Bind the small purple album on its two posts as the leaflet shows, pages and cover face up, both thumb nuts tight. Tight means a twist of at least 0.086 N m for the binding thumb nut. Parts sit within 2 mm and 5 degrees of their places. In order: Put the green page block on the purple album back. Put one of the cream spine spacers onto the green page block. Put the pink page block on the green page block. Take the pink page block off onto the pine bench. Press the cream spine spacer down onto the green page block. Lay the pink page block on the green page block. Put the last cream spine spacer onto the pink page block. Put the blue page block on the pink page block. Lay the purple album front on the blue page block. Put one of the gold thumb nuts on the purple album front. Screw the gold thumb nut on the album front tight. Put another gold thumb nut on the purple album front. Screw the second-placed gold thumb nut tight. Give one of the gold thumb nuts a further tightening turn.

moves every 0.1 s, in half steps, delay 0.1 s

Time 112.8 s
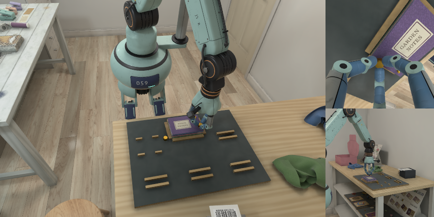C546 R539637367500600500469500595011t500486646i511507646m488507646e505511416

R500508500
R500508500
R500500500
hold
hold
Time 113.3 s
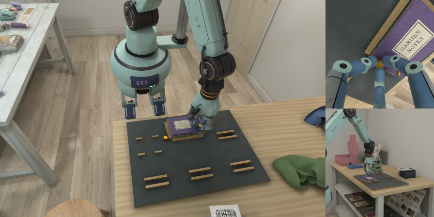C546 R539638367500600500469500595011t500486646i511507646m488507646e506512415

hold
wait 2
R500500500500526500500
R500500500500556500500
R500500500500584500500
R500500500500606500500
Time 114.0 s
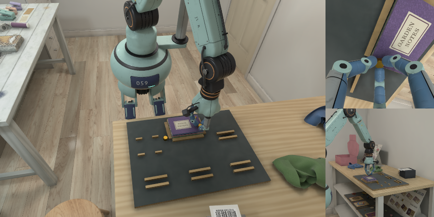C546 R539638367500600500497500600011t500486646i511506646m488507646e506512415

R500500500498614501500
R500500500498616501500
R500500500500612500500
R499500498500616500500
R499500498500616500500
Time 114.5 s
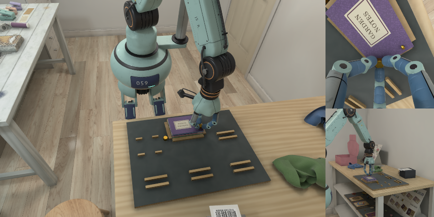C546 R539638367500600500587500550011t500486646i512506646m488507646e506511415

R500500500500612500500
R500500500500614500500
R500502500500614500500
R500500500500614500500
R500500500501616502500
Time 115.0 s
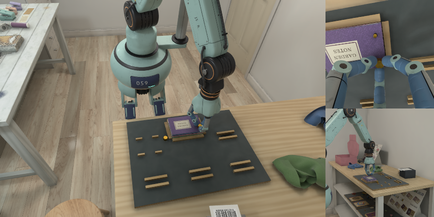C546 R539638367500600500577500437011t500486646i512506646m488507646e506512415

R500502500501614502500
R500500500498616501500
R498500501498616501500
R499500502500614500500
R501500502500614500500
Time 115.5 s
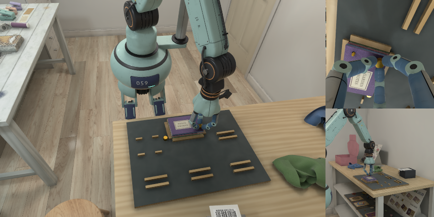C546 R539638367500600500490500400011t500486646i512506647m488507646e506512415

R500502500500616500500t500507497m507494497
R500502500500616500500
R500500500498614501500
R500500500498612501500
R500502500500614500500
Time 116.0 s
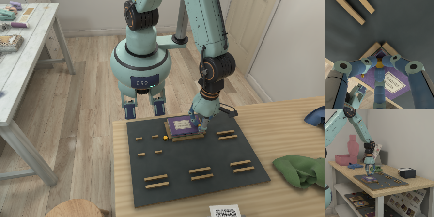C546 R539638367500600500404500474011t500487646i512506647m488507647e506512415

R500502500500614500500
R500500500500610500500
R500500500500592500500i491496496m507493496
R500502500501566502500
R500502500501538502500
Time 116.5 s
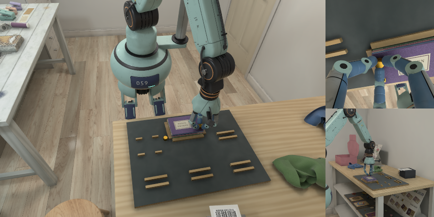C546 R539638367500600500417500556011t500486646i512506647m488506647e506512415

hold
hold
R500502500500474500500t500505498i494497497m506496497
R500502500499442498500t500502499i498499499m502499499
R501502502499414498500t500499500i501500500m499501500
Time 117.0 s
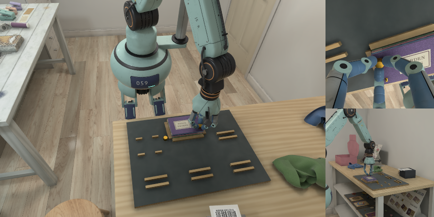C546 R539638367500600500412500548012t500486646i512507647m487506647e506512415

R500502500500394500500t500497500i503501500m497502500
R500502500500384500500t500497500
R502502499500386500500
R500500500500386500500i502501500m499501500
R500500500502386499500
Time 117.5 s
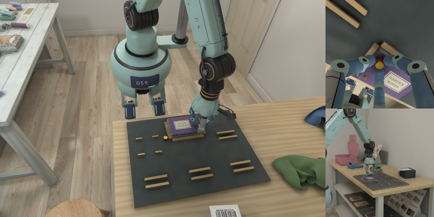C546 R539639367500600500416500446019t500482646i514508647m484508647e506512415

R500500500502386499500m500501500
R500500500500384500500
R500500500499384498500
R500500500502386499500
R500500500502384499500
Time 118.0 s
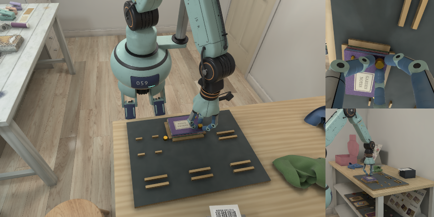C546 R539639367500600500498500400020t500482646i516509647m484509647e506512415

R500500500500384500500
R500500500500386500500
R500500500500382500500
R500500500500384500500
R500500500500386500500
